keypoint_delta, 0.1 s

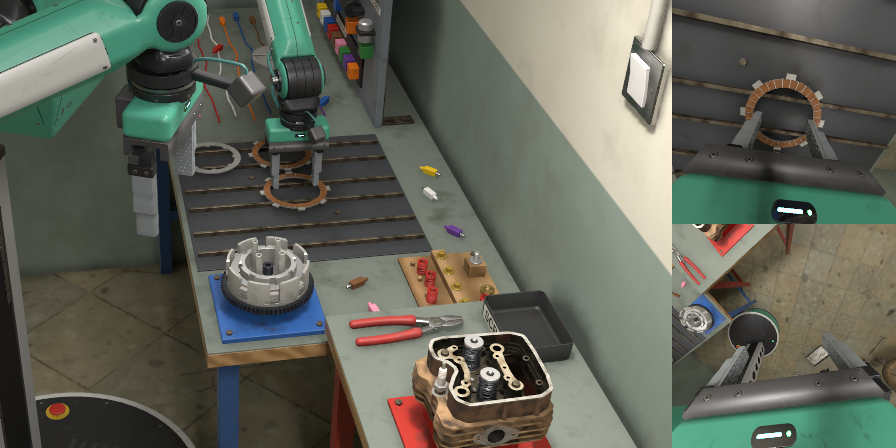R -141 636 980, 0 100 0, -20 0 -98, 110. L -16 1102 1764, 0 100 -1, -98 0 -22, 64. Base. Camera 1138, 3 56 83, 100 -5 0

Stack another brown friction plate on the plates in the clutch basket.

R500500500 L501514501 B500500500
